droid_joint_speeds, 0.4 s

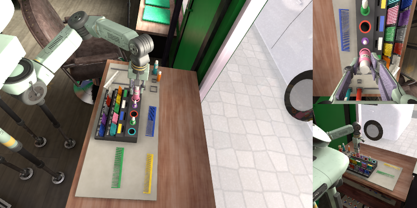R joints -66 109 71 103 67 104 47, 671 85 157, 0 0 -100, -100 -1 0, 30. Torso joints 609. Base. Camera 683 -438 798, 11 57 -81, 99 4 16

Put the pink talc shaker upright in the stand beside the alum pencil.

[0.00, -0.01, 0.01, 0.02, 0.01, -0.01, -0.01, 0.80, 0.000, 0.000, 0.000, 0.000]
